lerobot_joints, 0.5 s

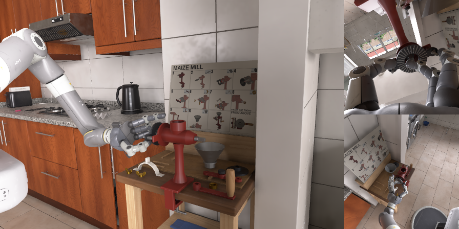R joints -49 60 -25 104 -92 97 60, 577 -21 159, 24 -97 5, 87 23 43, 22, tips 0 -25 159, 30 99 174, 0 20 162, -30 95 176. Torso joints 795. Base. Camera 10 -628 389, 73 66 -18, 66 -75 -4
{"j1.pos": -49.3, "j2.pos": 60.5, "j3.pos": -24.9, "j4.pos": 103.6, "j5.pos": -91.9, "j6.pos": 97.3, "j7.pos": 60.1, "grip.pos": 15, "thumb_x.pos": 0.0, "thumb_y.pos": -25.4, "thumb_z.pos": 159.0, "index_x.pos": 30.3, "index_y.pos": 98.8, "index_z.pos": 174.0, "middle_x.pos": 0.0, "middle_y.pos": 20.2, "middle_z.pos": 161.7, "ring_x.pos": -30.3, "ring_y.pos": 94.6, "ring_z.pos": 175.9, "t1.pos": 795.4, "forward.pos": 0.0, "left.pos": 0.0, "turn_left.pos": 0.0}

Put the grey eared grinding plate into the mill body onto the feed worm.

{"j1.pos": -49.3, "j2.pos": 60.5, "j3.pos": -24.8, "j4.pos": 103.6, "j5.pos": -91.9, "j6.pos": 97.3, "j7.pos": 60.2, "grip.pos": 21, "thumb_x.pos": 0.0, "thumb_y.pos": -28.6, "thumb_z.pos": 158.5, "index_x.pos": 30.3, "index_y.pos": 124.1, "index_z.pos": 157.6, "middle_x.pos": 0.0, "middle_y.pos": 27.1, "middle_z.pos": 160.7, "ring_x.pos": -30.3, "ring_y.pos": 123.6, "ring_z.pos": 157.7, "t1.pos": 795.5, "forward.pos": 0.0, "left.pos": 0.0, "turn_left.pos": 0.0}
